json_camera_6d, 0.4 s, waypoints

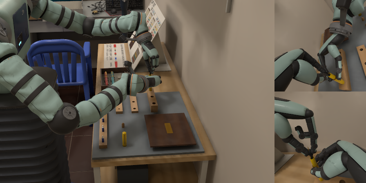R 56 -46 1265, -7 -3 100, 100 -5 7, 9, tips 12 25 105, 20 46 106, 5 48 106. L 56 -85 1249, 3 88 47, -64 -35 68, 0, tips 13 -32 104, 14 -46 106, 5 -37 53. Base. Camera 661, 0 -88 -48
{"right": {"position": [0.056, -0.046, 1.265], "rotation": [-0.045, -0.998, -0.032, 0.997, -0.047, 0.069], "gripper": 0.009, "thumb": [0.012, 0.025, 0.105], "index": [0.020, 0.046, 0.106], "middle": [0.005, 0.048, 0.106]}, "left": {"position": [0.056, -0.085, 1.249], "rotation": [-0.767, 0.321, -0.556, -0.641, -0.348, 0.684], "gripper": 0.000, "thumb": [0.013, -0.032, 0.104], "index": [0.014, -0.046, 0.106], "middle": [0.005, -0.037, 0.053]}, "base": [0.000, 0.000, 0.000]}

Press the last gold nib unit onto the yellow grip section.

{"right": {"position": [0.055, -0.046, 1.265], "rotation": [-0.044, -0.999, -0.032, 0.996, -0.046, 0.070], "gripper": 0.000, "thumb": [0.014, 0.042, 0.099], "index": [0.018, 0.038, 0.102], "middle": [0.004, 0.039, 0.101]}, "left": {"position": [0.055, -0.081, 1.250], "rotation": [-0.767, 0.336, -0.547, -0.640, -0.343, 0.687], "gripper": 0.000, "thumb": [0.014, -0.034, 0.103], "index": [0.014, -0.044, 0.105], "middle": [0.005, -0.036, 0.059]}, "base": [0.000, 0.000, 0.000]}
